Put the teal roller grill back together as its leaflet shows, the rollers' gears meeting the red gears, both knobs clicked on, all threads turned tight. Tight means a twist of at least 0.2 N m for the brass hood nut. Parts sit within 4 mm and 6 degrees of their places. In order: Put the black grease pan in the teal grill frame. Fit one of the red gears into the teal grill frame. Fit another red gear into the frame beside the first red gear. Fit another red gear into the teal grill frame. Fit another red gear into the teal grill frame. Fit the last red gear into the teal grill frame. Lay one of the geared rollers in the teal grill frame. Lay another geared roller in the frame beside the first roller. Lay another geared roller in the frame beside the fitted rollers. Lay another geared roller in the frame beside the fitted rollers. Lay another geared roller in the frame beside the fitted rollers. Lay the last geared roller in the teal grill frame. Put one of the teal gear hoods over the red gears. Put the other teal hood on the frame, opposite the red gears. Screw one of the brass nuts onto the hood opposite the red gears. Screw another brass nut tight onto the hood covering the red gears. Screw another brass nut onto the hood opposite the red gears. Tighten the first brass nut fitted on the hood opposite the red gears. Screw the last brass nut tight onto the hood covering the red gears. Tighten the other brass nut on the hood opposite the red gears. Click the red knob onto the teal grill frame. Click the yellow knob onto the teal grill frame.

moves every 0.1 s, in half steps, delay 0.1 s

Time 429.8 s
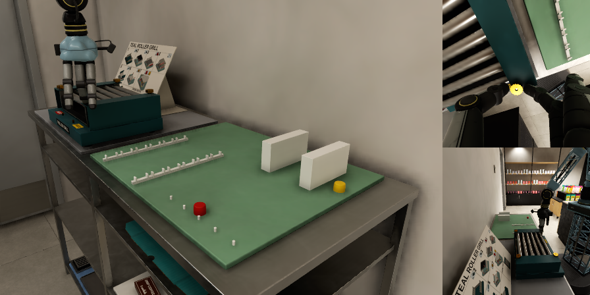C521 R399554509499600505534505406033t500470675i530609670m500527677r470614666e347391464

R500504500500476500500i500506495m500505501r500508494
Ri500505496r500505496
Rm500504502
Ri500506495r500501499
Ri500505496
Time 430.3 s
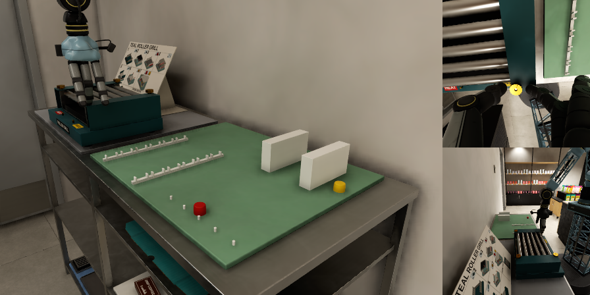C521 R399554509498600504550504413037t500469676i530619662m500529677r470625657e348391463

Rt500502500i500505495m500503502
Rt500505500m500498501
Rt500505500m500497501
Rt500505500m500496501
Rt500505500m500496501
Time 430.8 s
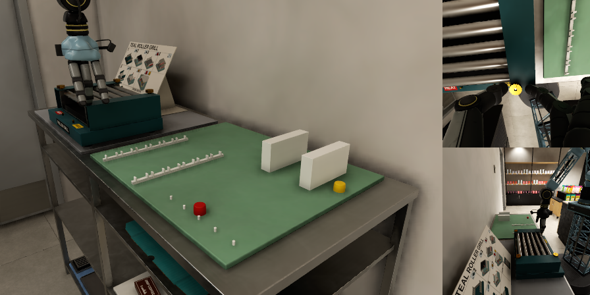C521 R399554509498600504550504413032t500473676i530624657m500528678r470625657e348391463

Rt500501500m500496500
Rm500495500
Rm500495500
hold
Rm500496501
